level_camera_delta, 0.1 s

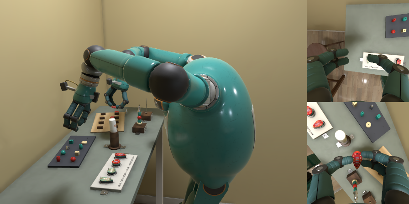R -184 410 1241, -28 95 -15, -78 -13 61, 16, tips 0 -19 130, 12 15 131, -12 14 131. L -251 344 839, -33 94 -9, 15 15 98, 40, tips 0 29 129, 12 -28 131, -12 -28 131. Base. Camera 577, 0 30 95, 100 1 0

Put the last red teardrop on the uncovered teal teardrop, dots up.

R506496442490526495485t500504498i500496498m500499500 L500500500500500500501t500500500i500500500m500500500
